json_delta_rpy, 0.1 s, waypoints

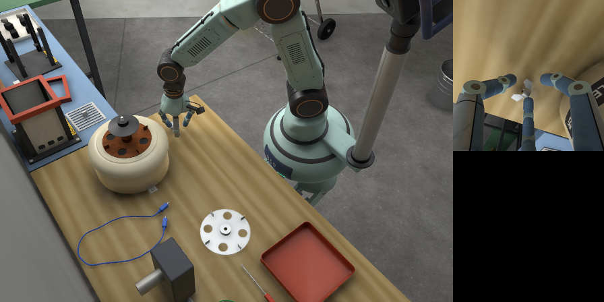R 309 -223 34, 0 0 -100, 100 -3 0, 42, tips 0 -29 146, 25 14 147, -25 15 147. Base. Camera 720 540 955, -41 -49 -77, -80 60 4

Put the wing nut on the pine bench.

{"arm": {"position": {"x": 0.0, "y": 0.0, "z": -0.8}, "rotation": {"roll": 0.2, "pitch": 0.0, "yaw": 0.0}, "thumb": {"thumb_x": 0.0, "thumb_y": -0.3, "thumb_z": 0.2}, "index": {"index_x": -1.1, "index_y": -0.8, "index_z": -0.2}, "middle": {"middle_x": -0.1, "middle_y": -0.4, "middle_z": -0.4}}, "base": {"forward": 0.1, "left": 0.2, "turn_left": 0.0}}
